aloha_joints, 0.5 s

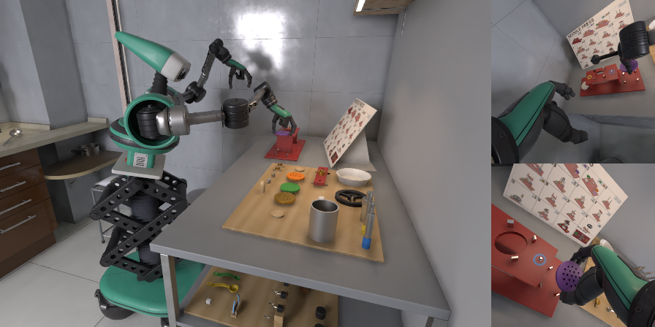R joints 107 7 -81 70 -126 99 -93, 639 9 130, -1 1 -100, 87 -49 -1, 65, tips 15 6 124, 23 85 125, 6 86 125, -10 42 56, -22 41 51. L joints 108 57 -43 113 78 -112 46, 473 240 331, 5 0 -100, -100 0 -5, 79, tips 15 0 124, 23 -93 125, 6 -94 125, -10 -40 66, -21 -39 60. Torso joints 159. Base. Camera 199 -1220 447, 19 92 -35, 98 -20 0
[1.879, 0.994, -0.743, 1.973, 1.360, -1.947, 0.798, 0.82, 0.015, 0.000, 0.124, 0.023, -0.093, 0.125, 0.006, -0.094, 0.125, -0.010, -0.040, 0.066, -0.021, -0.039, 0.060, 1.875, 0.129, -1.422, 1.230, -2.207, 1.733, -1.632, 0.67, 0.015, 0.006, 0.124, 0.023, 0.085, 0.125, 0.006, 0.086, 0.125, -0.010, 0.042, 0.056, -0.022, 0.041, 0.051, 0.159, 0.000, 0.000, 0.000]

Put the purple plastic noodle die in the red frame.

[1.879, 0.994, -0.742, 1.974, 1.361, -1.948, 0.798, 0.82, 0.015, 0.000, 0.124, 0.023, -0.093, 0.125, 0.006, -0.094, 0.125, -0.010, -0.040, 0.066, -0.021, -0.039, 0.060, 1.784, 0.148, -1.489, 1.268, -2.256, 1.657, -1.561, 0.52, 0.016, 0.020, 0.124, 0.023, 0.077, 0.125, 0.006, 0.078, 0.124, -0.010, 0.042, 0.056, -0.021, 0.041, 0.051, 0.159, 0.000, 0.000, 0.000]
